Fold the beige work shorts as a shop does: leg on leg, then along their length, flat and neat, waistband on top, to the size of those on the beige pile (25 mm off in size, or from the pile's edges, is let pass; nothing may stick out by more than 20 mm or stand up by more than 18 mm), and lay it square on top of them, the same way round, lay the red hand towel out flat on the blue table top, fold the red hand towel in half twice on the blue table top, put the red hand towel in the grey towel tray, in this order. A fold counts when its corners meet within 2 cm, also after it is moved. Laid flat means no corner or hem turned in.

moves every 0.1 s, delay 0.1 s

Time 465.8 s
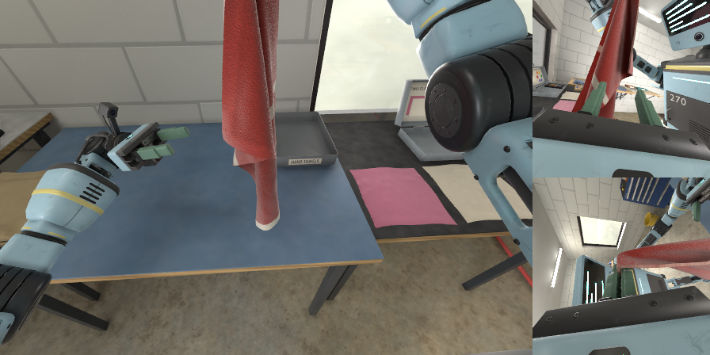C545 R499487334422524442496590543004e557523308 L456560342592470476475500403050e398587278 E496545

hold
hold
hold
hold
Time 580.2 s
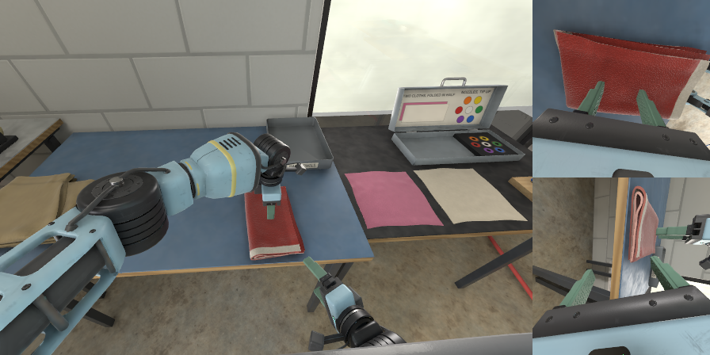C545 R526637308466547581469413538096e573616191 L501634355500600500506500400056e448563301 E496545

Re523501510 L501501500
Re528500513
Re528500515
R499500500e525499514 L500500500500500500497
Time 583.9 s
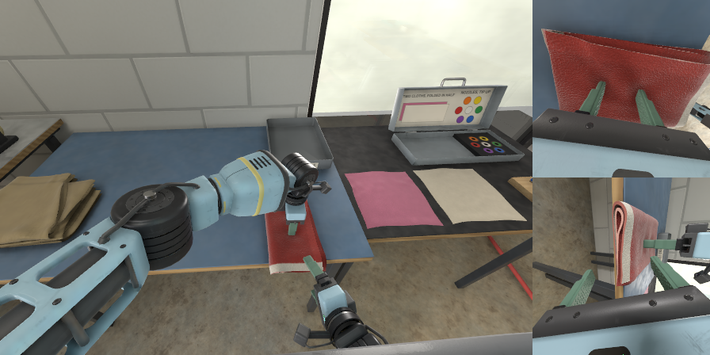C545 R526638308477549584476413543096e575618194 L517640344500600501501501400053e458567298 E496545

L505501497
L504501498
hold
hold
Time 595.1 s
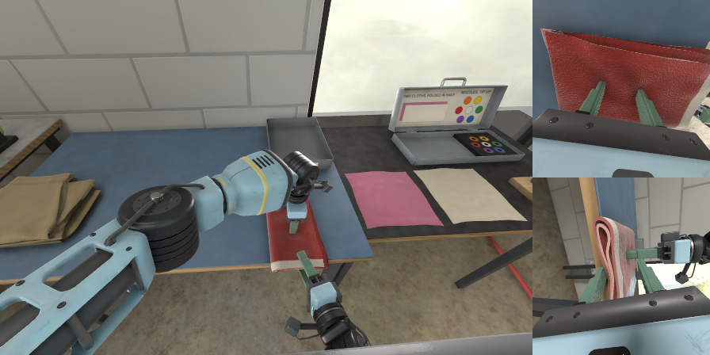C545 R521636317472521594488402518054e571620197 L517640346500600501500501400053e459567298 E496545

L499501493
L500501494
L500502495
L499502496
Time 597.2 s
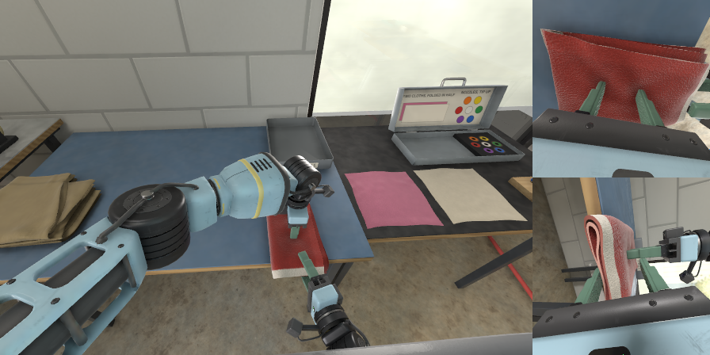C545 R522638317471517594492401515062e568619195 L517640342500600500500500400053e456567298 E496545

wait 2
L499501500
hold
R500500500500500500497
R500499498 L499502500
R500498497500500500495
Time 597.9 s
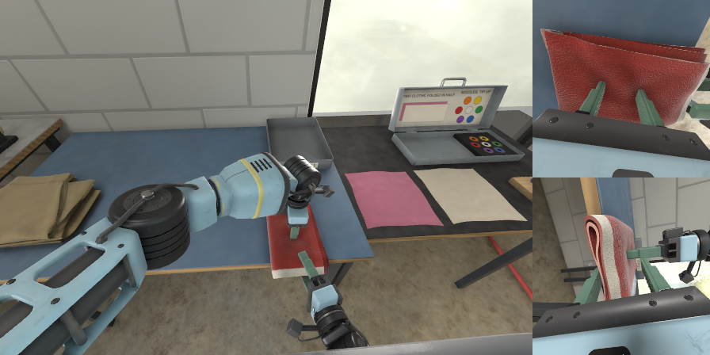C545 R522638317471516594492401515062e567619194 L517640342500600500500500400053e456567298 E496545

R501498497499501500492
R501498497
R500499497499500498493
R500499497499499497500
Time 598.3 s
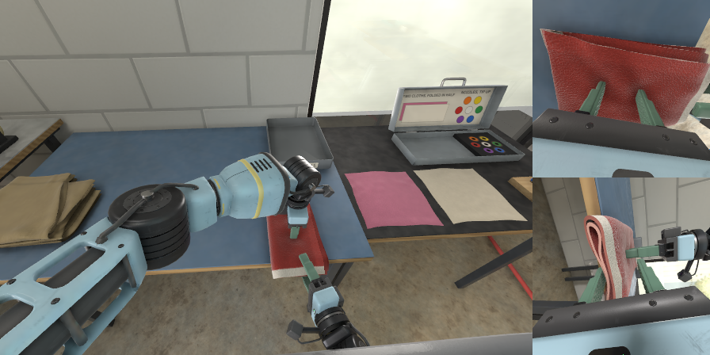C545 R522637316472517594492402516054e568618193 L517640342500600501500501400053e456567298 E496545

R500499498498500496493
R500499498498500496500
R500500498498500496500
R500500499498500498500
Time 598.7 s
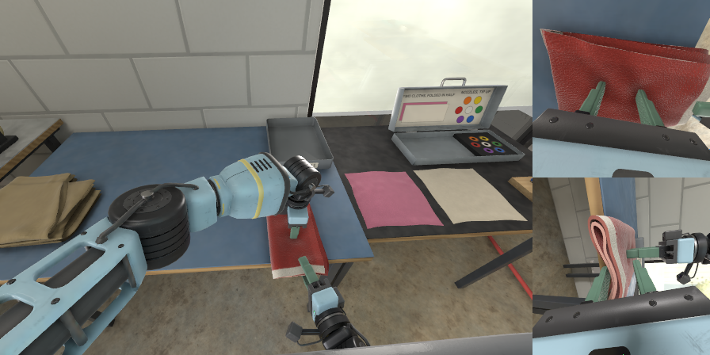C545 R522637315473521594487403518040e571618194 L517640342500600500500500400053e456567298 E496545

R500500500499500499500
R500500500
hold
hold
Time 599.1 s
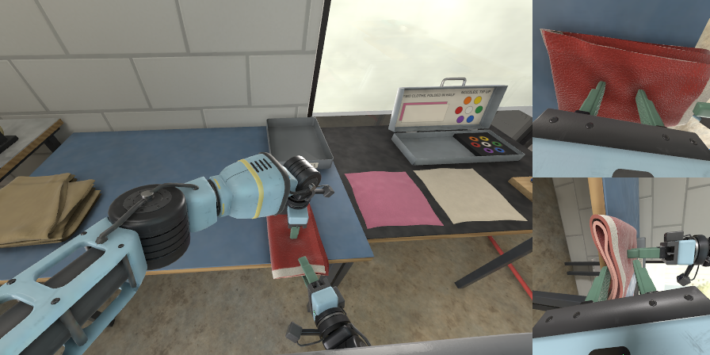C545 R522637314473523593484403520040e572618194 L517640342500600501500501400053e456567298 E496545

hold
L499501501
L499501502
L499502503
L499502506
L498501508
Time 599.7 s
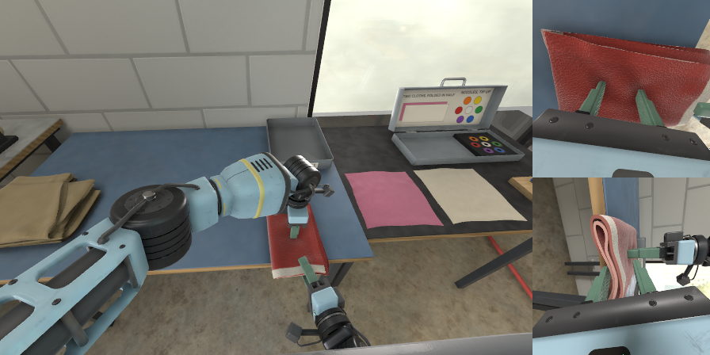C545 R522637314473523593484403520040e572618194 L518640343500600500499500400053e457567298 E496545

L498501508
L498502507
L499501505
L499501504
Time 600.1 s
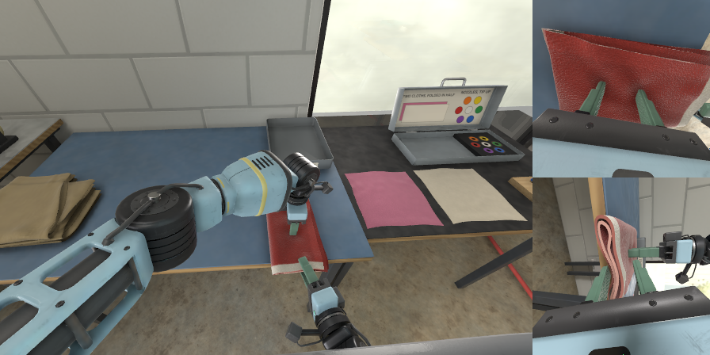C545 R522637314473523593485403520040e572618194 L517640345500600500500500400053e460567298 E496545

hold
hold
hold
Re505501502
hold
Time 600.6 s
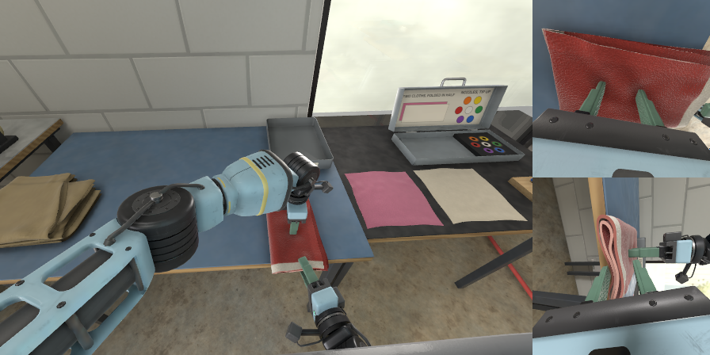C545 R522637314473523593485403520040e572618194 L517640345500600500499500400053e460567298 E496545

Re511501506
R500500500500500501507e512500507
R500500499501500502500e502499500
R500501498502500503500e491498492
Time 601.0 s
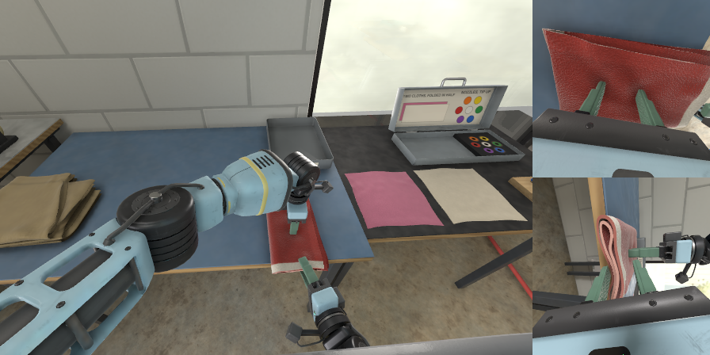C545 R522637314473523593485403520040e576619196 L517640345500600500499500400053e460567298 E496545

Re495499495
Re505500502
R500500500500500501508e510500505
R501501500501500502500
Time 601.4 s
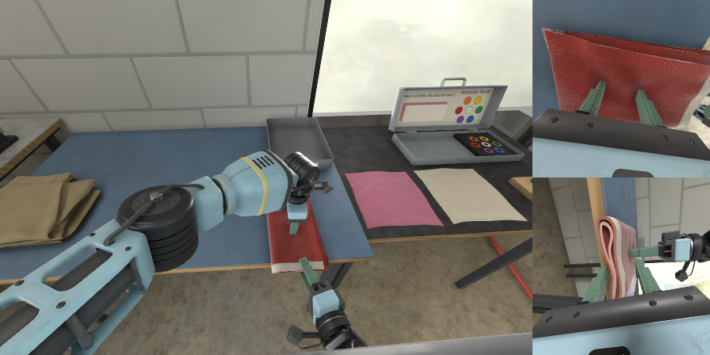C545 R522637314472521594488402518053e576618196 L517640346500600500500500400053e460566298 E496545

R501501499502500503500
R500502499502499503500e495499495
Re508501504
Re517501510
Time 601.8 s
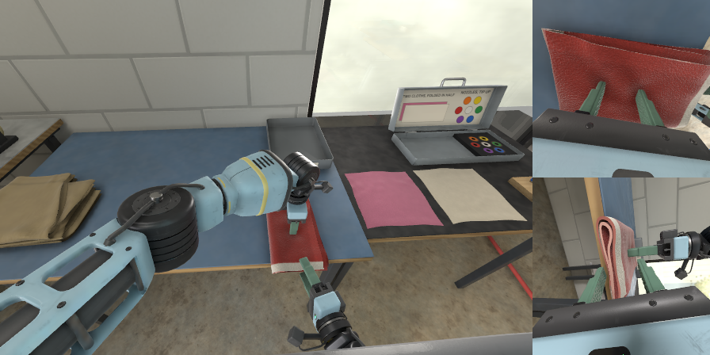C545 R522638313471517594491402515055e576618195 L517640346500600500499500400053e460567298 E496545

Re520501513
R500499501500502501508e509501508 L498501501
R500501501500505503500e489501496
R500501501499505503500
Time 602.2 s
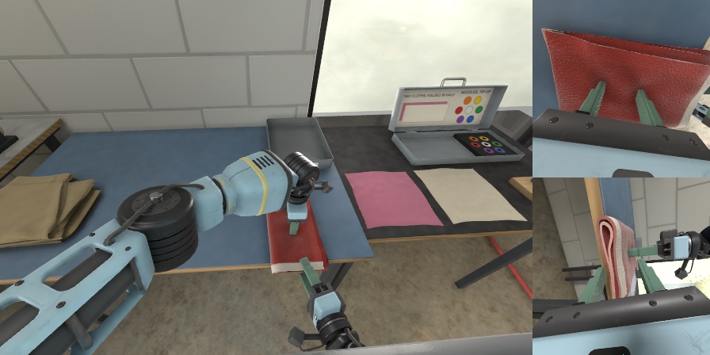C545 R522637314473517595493401516063e578618197 L517640345500600500499500400053e459566298 E496545

R500501500499503501500e497501500
R501500501e510501508
R501501501500501500507e510501508
R500501502500503502500e495501501
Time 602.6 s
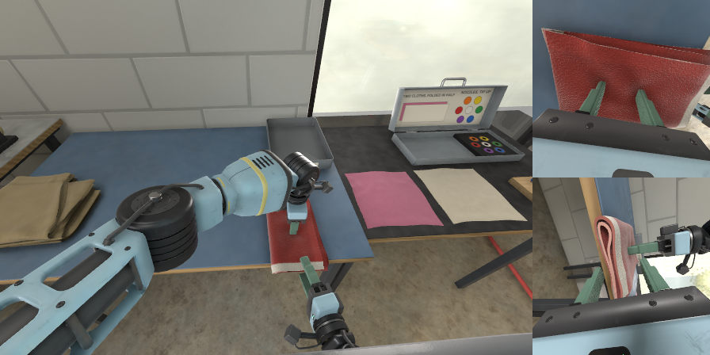C545 R522638314476517596495401517069e580619199 L517640345500600500499500400053e460566298 E496545

R500502503499505503500e483502495
hold
hold
hold
